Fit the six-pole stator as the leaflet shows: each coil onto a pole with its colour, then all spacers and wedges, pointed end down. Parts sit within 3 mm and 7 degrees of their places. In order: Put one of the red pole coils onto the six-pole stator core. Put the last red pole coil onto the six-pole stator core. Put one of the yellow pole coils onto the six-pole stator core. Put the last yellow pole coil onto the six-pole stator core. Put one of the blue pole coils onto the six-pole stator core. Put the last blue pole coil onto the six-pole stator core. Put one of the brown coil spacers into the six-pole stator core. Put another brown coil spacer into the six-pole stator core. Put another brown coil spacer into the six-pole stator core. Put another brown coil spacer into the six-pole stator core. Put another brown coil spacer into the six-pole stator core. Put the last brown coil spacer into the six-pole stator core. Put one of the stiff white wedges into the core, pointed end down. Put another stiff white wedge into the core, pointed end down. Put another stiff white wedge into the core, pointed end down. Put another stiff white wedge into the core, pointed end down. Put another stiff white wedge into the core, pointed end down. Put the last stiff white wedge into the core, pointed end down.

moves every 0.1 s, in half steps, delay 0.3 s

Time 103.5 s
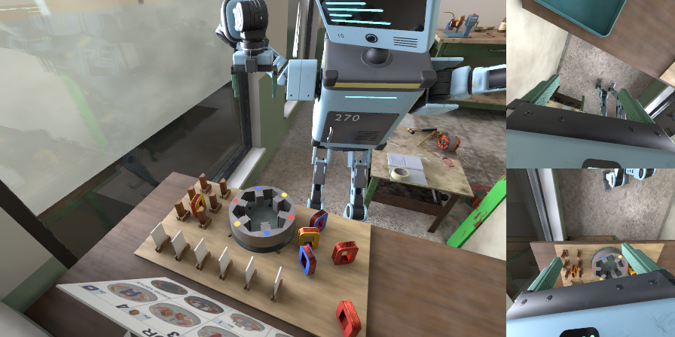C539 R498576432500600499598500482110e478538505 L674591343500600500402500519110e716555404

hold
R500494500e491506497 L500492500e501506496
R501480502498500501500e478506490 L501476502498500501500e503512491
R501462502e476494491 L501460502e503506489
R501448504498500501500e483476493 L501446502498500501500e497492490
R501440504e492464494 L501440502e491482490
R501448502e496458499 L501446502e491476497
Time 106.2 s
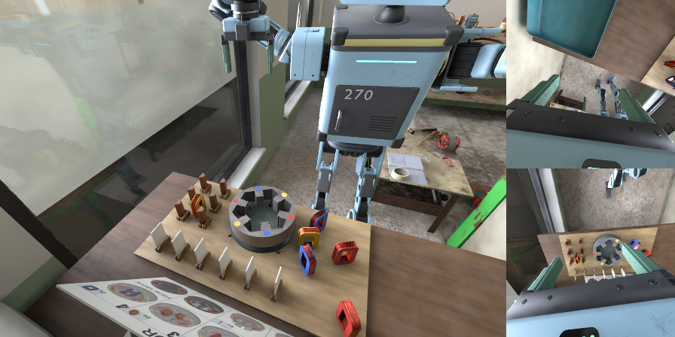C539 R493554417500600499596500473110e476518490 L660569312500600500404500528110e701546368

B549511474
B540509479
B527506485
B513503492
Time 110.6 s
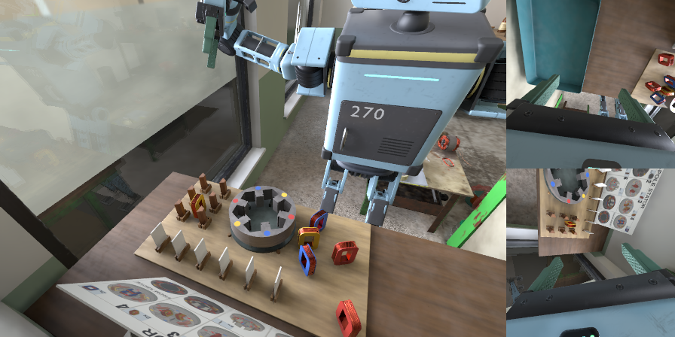C539 R469540407478581445508446416110e475545496 L638569274500600500408500540110e686546325

R503472489470524486500e488528487
R504470486470522486500e489522485
R506468486470522486500e488518483
R510466484470520486500e487516479
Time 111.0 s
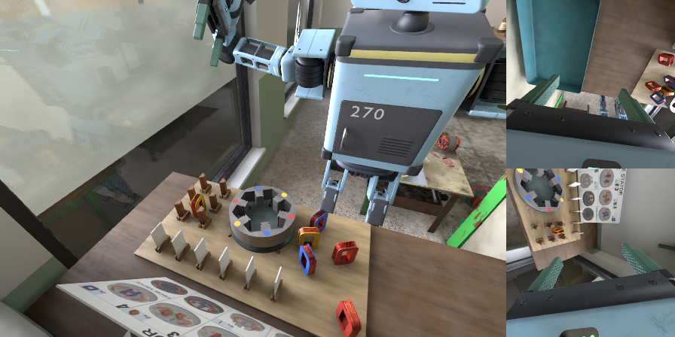C539 R469535405473570433487429431110e473552494 L638569274500600500408500540110e686546325

R513462481470516484500e486512475
R516466472471514482500e481512466
R522470451474510479500
R530490421487500479500e470496419
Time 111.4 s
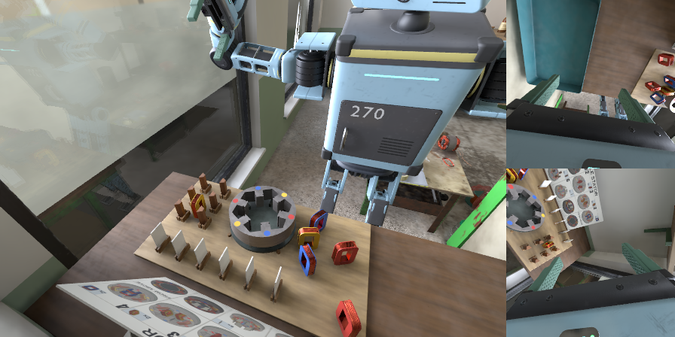C539 R471527401470557423470418451110e470555490 L638569274500600500408500540110e686546325

R535514399502492480500e469486403
R540538389516484484500e476480398
R546556387524480488500e484484396
R551570391529478493500e488492390
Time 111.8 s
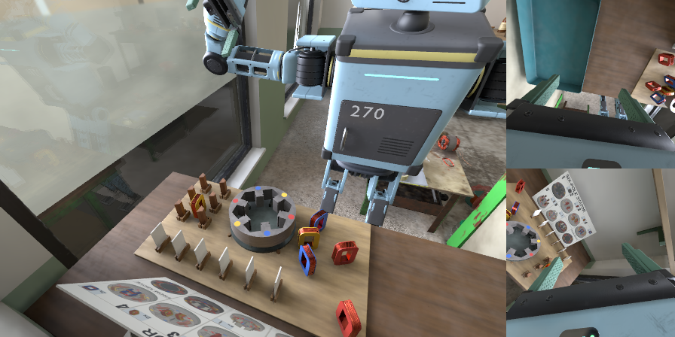C539 R477525386477553418456420460110e464555474 L638568274500600500408500540110e686545325

R556572400530478495500e496494396
R561584407530478495500
R564588417530480497500
R568590424531480499500
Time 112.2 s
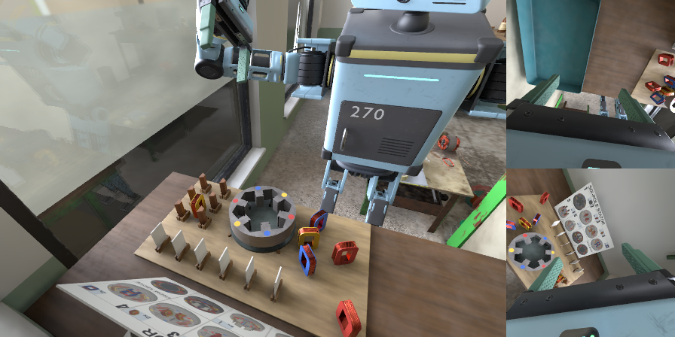C539 R487539363494570429459433438110e461552451 L638569274500600500408500540110e686546325

R571588433530480501500
R574586443528480502500e525508414
R575586451526482502500
R573584460524482503500
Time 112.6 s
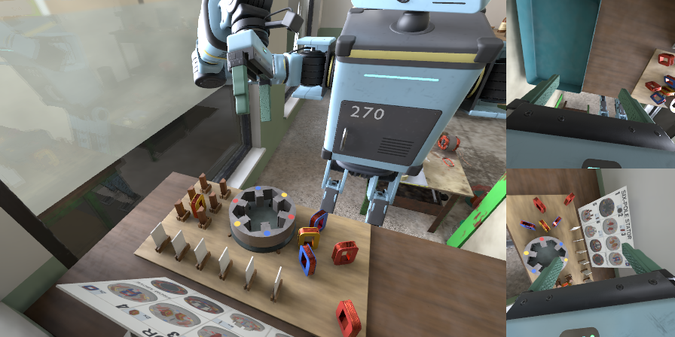C539 R502558346504585447469451419110e465554429 L638569274500600500408500540110e686546325

R571582467524482503500
R569576474522484503500
R567574481521486506500
R567570485519486507500
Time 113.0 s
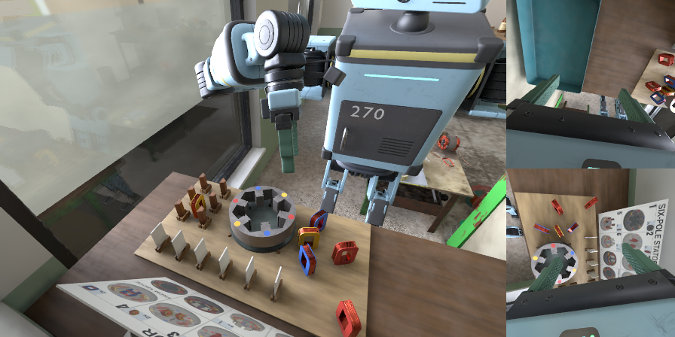C539 R518576336509593465482467407110e472557412 L638569274500600500408500540110e686546325

R563566488518486505500e539512450
R559560494516486505500
R554554498514486506500
R549550501513488506500
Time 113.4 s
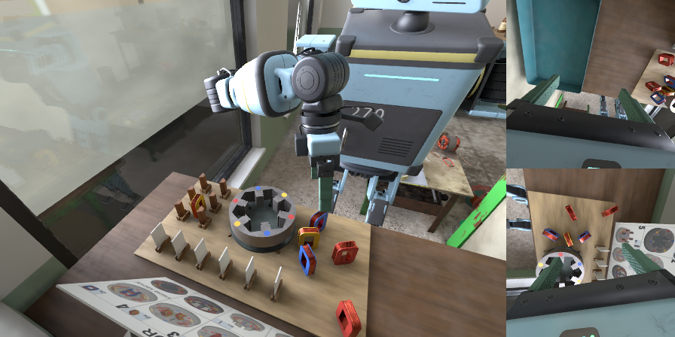C539 R532592333508598481493481402110e480561399 L638569274500600500408500540110e686546325

R544546501511490507500
R540540502510490505500
R537534503509490503500
R531530505508492504500
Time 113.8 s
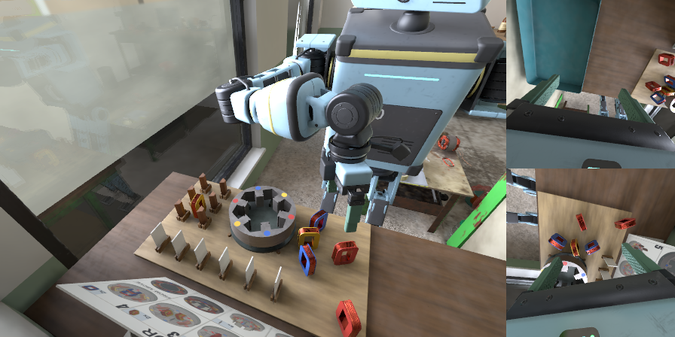C539 R543603332504600491503491400110e488564391 L638569274500600500408500540110e686546325

R527526504506494505500
R522522503505496503500
R518516503504496501500
R511510503503496501500
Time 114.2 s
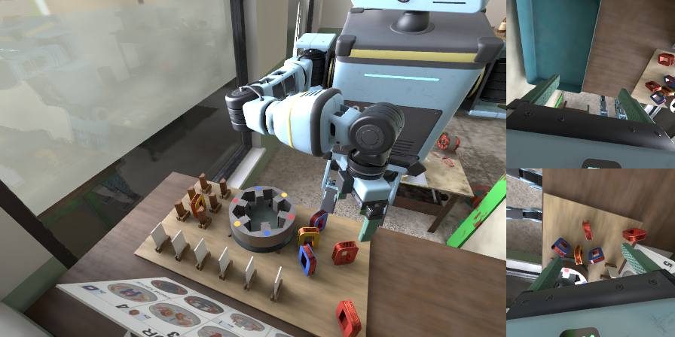C539 R550609333501600498509497400110e493567386 L638569274500600500408500540110e686546325

R507506502
R503504501
hold
R500500500
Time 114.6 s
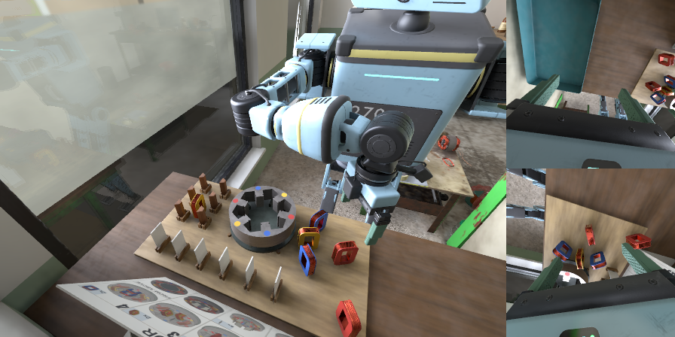C539 R553612334500600500512500401110e496568385 L638569274500600500408500540110e686546325

hold
R500500500500500500485
R500510500
R500524500500500500464
R500542500
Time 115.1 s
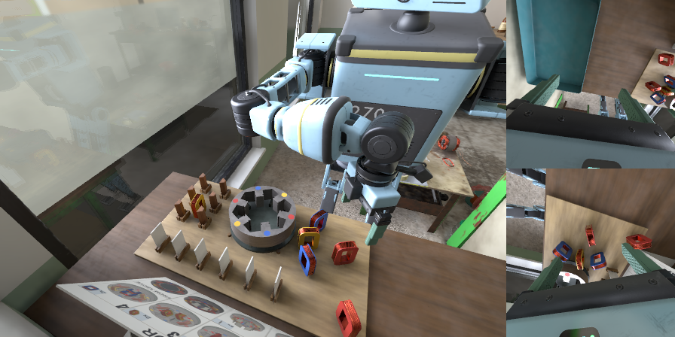C539 R553612334500600500512500401109e496568385 L638569274500600500408500540110e686546325

R500556500501500502460
R501562502501500502471
R501562502500500500475
R500550500
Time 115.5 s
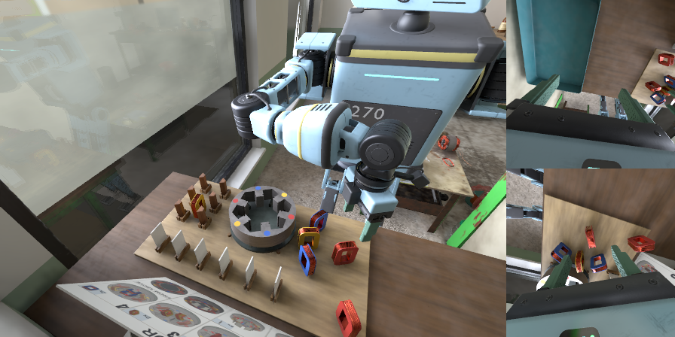C539 R553619334500600500512500401060e496572385 L638569274500600500408500540110e686546325

R498536501
R500520500
hold
hold
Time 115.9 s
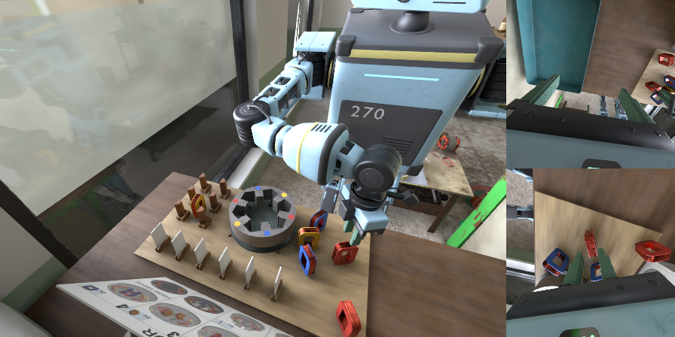C539 R553631334500600500511500401027e496577386 L638569274500600500408500540110e686546325

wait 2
R500506500
R499516498
R499524498
R500526500
